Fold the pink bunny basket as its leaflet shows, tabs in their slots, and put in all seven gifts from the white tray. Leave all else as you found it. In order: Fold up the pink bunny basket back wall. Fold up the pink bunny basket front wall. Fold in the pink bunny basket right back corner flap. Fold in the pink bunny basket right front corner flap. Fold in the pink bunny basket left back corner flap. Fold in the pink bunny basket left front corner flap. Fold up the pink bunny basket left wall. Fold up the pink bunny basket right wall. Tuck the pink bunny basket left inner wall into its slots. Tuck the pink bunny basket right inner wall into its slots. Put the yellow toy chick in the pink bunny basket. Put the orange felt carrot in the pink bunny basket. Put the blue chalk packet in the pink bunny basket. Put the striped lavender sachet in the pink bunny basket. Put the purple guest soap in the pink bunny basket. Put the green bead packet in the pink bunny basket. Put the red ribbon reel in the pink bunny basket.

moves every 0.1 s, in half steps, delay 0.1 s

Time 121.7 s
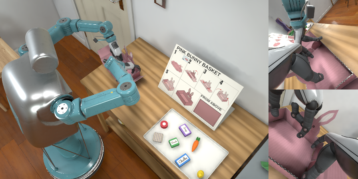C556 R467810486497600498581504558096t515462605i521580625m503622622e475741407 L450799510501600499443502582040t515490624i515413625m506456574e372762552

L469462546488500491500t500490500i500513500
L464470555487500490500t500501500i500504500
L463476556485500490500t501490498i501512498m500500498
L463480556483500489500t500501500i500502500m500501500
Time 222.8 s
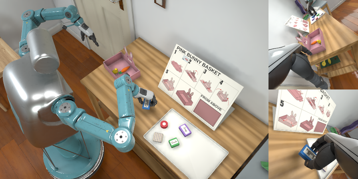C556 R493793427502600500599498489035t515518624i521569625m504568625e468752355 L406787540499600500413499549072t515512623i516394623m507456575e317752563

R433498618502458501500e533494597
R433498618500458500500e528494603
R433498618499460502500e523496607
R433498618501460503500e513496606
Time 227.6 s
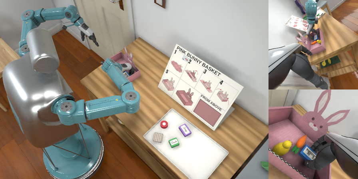C556 R464816490501600501581498558035t515518624i521569625m504568625e475763409 L406787541499600500413499549072t515512623i516394623m507456575e317751563

R500492500t500499500
R500472500t500499500i500502500m500502500
R499452497t500498500i500502500m500502500
R493432491t500496500i500505500m500505500
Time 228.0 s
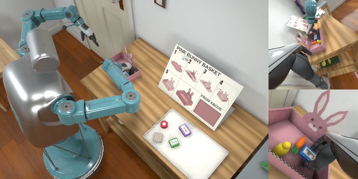C556 R464814490501600501581498558039t515516624i521571625m504570626e475762409 L406787541499600500413499549072t515512623i516394623m507456575e317752563

R491422479500498500500t500491500i500511500m500513500e506454485
R505422448500492500500t500487500i500516500m500517500
R523432414499484502500t500485500i500518500m500519500
R542458386499480502500t500490500
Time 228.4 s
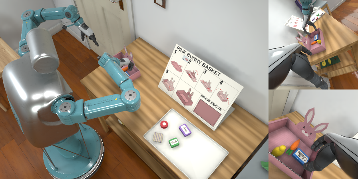C556 R463798485502600502580498560058t515508625i521581625m504582626e477754404 L406787541499600500413499549072t515512623i516394623m507456575e317751563

R555478375500478500500t500496500
R561492371498476499500i500502500e468496322
R563498370497476501500
R563502370499476502500
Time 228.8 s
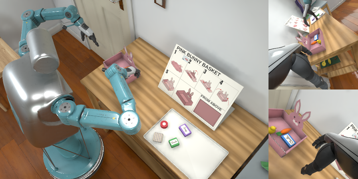C556 R474792459501600502569498572080t515499625i521594625m504594626e475752370 L406788541499600500413499549072t515512623i516394623m507456575e317751563

R565504371500476500500
R565504371500476500500
R565508373498476499500
R565512373498476499500
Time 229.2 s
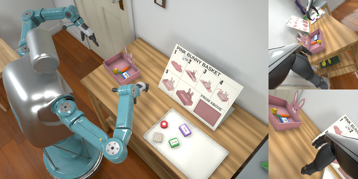C556 R487792432500600502556498583080t515499625i521594625m504594626e458753340 L406787540499600500413499549072t515512623i516394623m507456575e317751563

R565514373498476499500
R563516372500476500500
R563518372500476500500e472504478
R565518373498476499500e490506494
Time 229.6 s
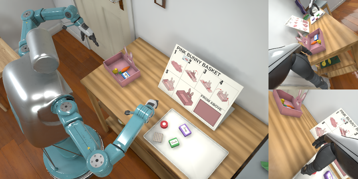C556 R500795405500600502541498591080t515499625i521594625m504594626e444751329 L406787541499600500413499549072t515512623i516394623m507456575e317751563

R558516383498476499500e506506502
R535512426498484499500
hold
hold
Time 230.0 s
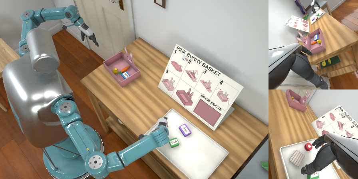C556 R511798382500600503527497596080t515499625i521594625m504594626e443753328 L406787540499600500413499549072t515512623i516394623m507456575e317751563

hold
hold
hold
R500500500
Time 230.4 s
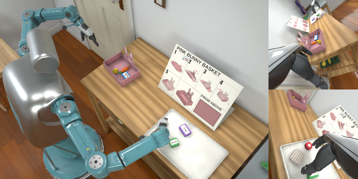C556 R511798382500600502526498597080t515499625i521594625m504594626e443753328 L406787541499600500413499549072t515512623i516394623m507456575e317751563

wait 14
R483526506500496500500i500498500m500499500
R470552512500494500500t500504500i500495500m500496500
R473558509500494500500
R487550506i500495500m500495500
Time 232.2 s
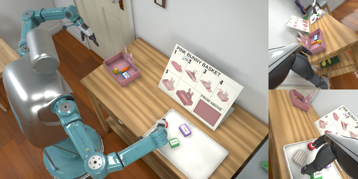C556 R508804383500600501524499597078t515500625i521592625m504593626e442753327 L406787541499600500413499549072t515512623i516394623m507456575e317751563

R497544501t500503500i500495500m500495500
R500538500t500503500i500495500m500495500
R500528500t500503500i500495500m500495500
R500518500t500503500i500495500m500495500
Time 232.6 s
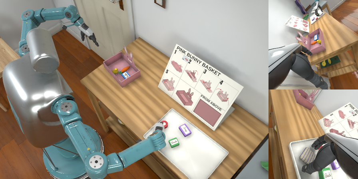C556 R507813384500600501522498597067t515504625i521586625m504587626e442753327 L406787541499600500413499549072t515512623i516394623m507456575e317751563

R500510500t500504500i500495500m500495500
Ri500495500m500495500
Rt500504500i500495500m500494500
Rt500504500i500495500m500494500
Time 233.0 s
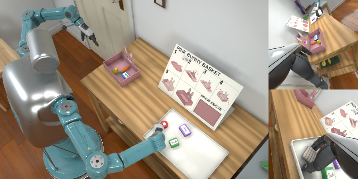C556 R507816384500600502523498597058t515507625i521580625m504581626e442753327 L406787541499600500413499549072t515512623i516394623m507456575e317751563

Rt500504500i500495500m500494500
Rt500505500i500495500m500494500
R500500500500500500500i500495500m500494500
Rt500501500i500499500m500499500
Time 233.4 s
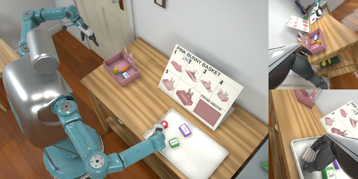C556 R507816384500600501522499597049t515509625i521574626m504573626e442753327 L406787541499600500413499549072t515512623i516394623m507456575e317751563

Rt501506500i500497499m500498499
Rt501512499i500494498m500497498
Rt501515498i500492498m500496498
Rt501514499
Rt501515499i500491499m500494499
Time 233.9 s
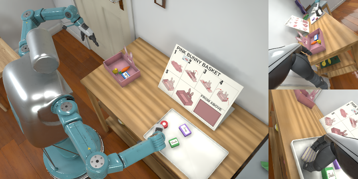C556 R507816384500600501522499597047t515510624i521573625m504573625e442753327 L406787541499600500413499549072t515512623i516394623m507456575e317751563

hold
hold
hold
hold
R500492500
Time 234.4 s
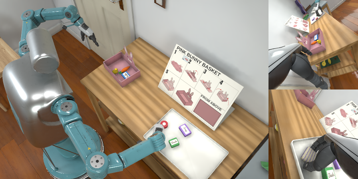C556 R507816384500600501523499597047t515510624i521573625m504573626e442753327 L406787541499600500413499549072t515512623i516394623m507456575e317751563

R500478500
R499450502
R496428511500502500500
R480428546500508500500
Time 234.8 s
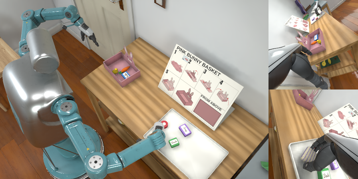C556 R507809384500600501523499597047t515510624i521573625m504572625e442753327 L406787541499600500413499549072t515512623i516394623m507456575e317751563

R463444584500514500500
R451462610500516500500
R444474622500518500500
R443480626502520501500
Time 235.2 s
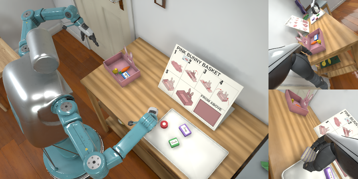C556 R499798402501600501532499595047t515510624i521573625m504572625e442751327 L406787541499600500413499549072t515512623i516394623m507456575e317751563

R442480628502520501500
R442482628501520503500
R442486628502520501500e580506576
R444490628502522501500t500515498
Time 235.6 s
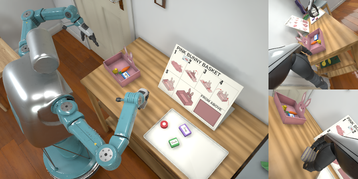C556 R486794429500600500545499589047t515510624i521573625m504572625e454753336 L406787541499600500413499549072t515512623i516394623m507456575e317751563

R444492628502522501500
R442496628502520501500
R442496628502520501500
R440498627500520500500e547492660
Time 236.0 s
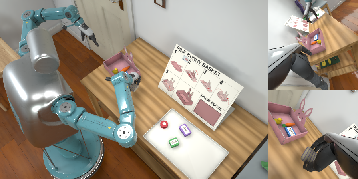C556 R475793456501600501558499581047t515511624i521573625m504573626e471753360 L406787540499600500413499549072t515512623i516394623m507456575e317752563

R438502626500520500500e527488667
R434506625501520498500e508494668
R432512624503520499500e489500665
R429516621502520501500e470502660
